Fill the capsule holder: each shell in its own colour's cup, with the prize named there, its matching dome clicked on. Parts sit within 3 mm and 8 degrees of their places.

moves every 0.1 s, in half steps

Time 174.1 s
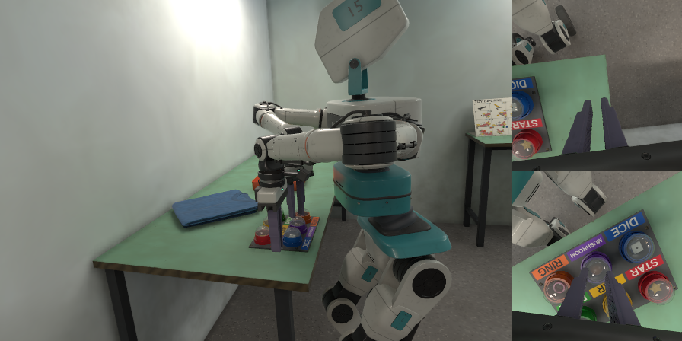C514 R524608509500600500418500443020e504525580 L504604446500600500471500404015e543527382

R500512500e500498496
R500510500
hold
hold
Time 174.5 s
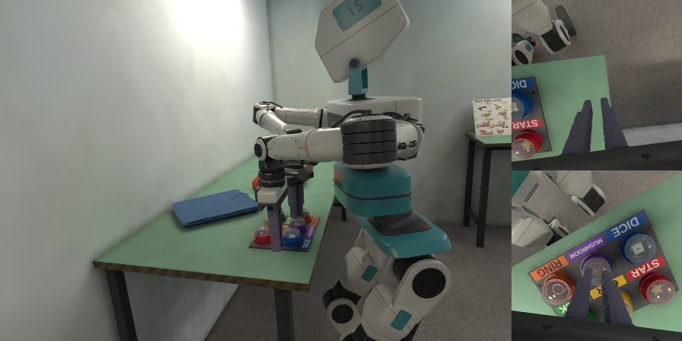C514 R524609509500600500418500443017e504525579 L504604446500600500471500404015e543526382

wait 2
R500514500
R500522500
R499528502
R499534502
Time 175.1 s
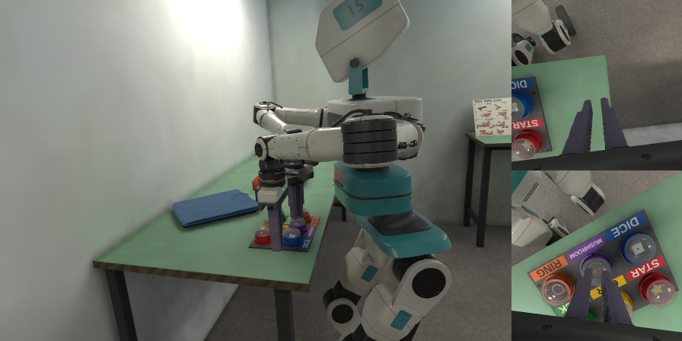C514 R524609509499600500418499443016e504525579 L504604446500600500471500404015e543526382

R499536502
R500536500
R500536500
hold
hold
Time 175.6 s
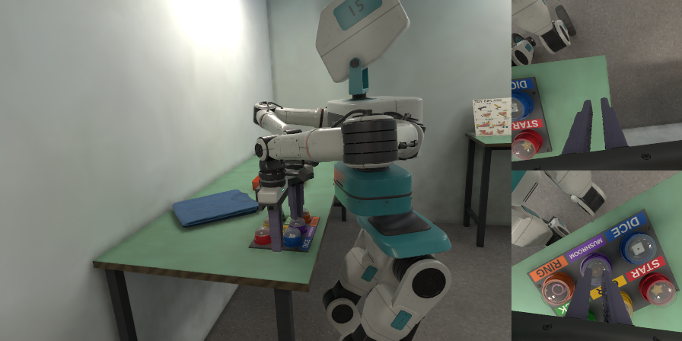C514 R524609509499600500418500443016e504525579 L504604446500600500471500404015e543526382

R499516502 L496500499500500500540
R499494502 L496500499500500500540
R500480500 L498498499500500500540
R500468500500500500540 L502498501500500500540
